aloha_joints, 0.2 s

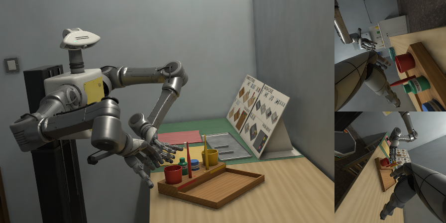R joints 16 85 0 73 132 -90 -109, 531 -619 966, 45 18 -87, -9 98 15, 104, tips 9 -10 133, 25 112 135, 6 113 135, -11 113 131. L joints 98 9 -111 107 -4 -65 52, 527 -271 917, 91 -11 -40, 11 99 -3, 101, tips 9 9 133, 23 -109 136, 5 -106 136, -12 -100 133. Torso joints 649. Base. Camera 900 -1833 1416, -23 95 -20, 97 22 -10
[1.707, 0.152, -1.941, 1.861, -0.078, -1.140, 0.906, 0.97, 0.009, 0.009, 0.133, 0.023, -0.109, 0.136, 0.005, -0.106, 0.136, -0.012, -0.100, 0.133, 0.283, 1.479, -0.001, 1.277, 2.310, -1.569, -1.898, 1.00, 0.009, -0.010, 0.133, 0.025, 0.112, 0.135, 0.006, 0.113, 0.135, -0.011, 0.113, 0.131, 0.649, 0.000, 0.000, 0.000]

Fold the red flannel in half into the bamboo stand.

[1.707, 0.152, -1.940, 1.861, -0.079, -1.140, 0.906, 1.00, 0.009, 0.010, 0.133, 0.025, -0.112, 0.135, 0.006, -0.113, 0.136, -0.011, -0.113, 0.132, 0.283, 1.479, -0.001, 1.277, 2.310, -1.569, -1.898, 1.00, 0.009, -0.010, 0.133, 0.025, 0.112, 0.135, 0.007, 0.113, 0.135, -0.011, 0.113, 0.131, 0.649, 0.000, 0.000, -0.001]
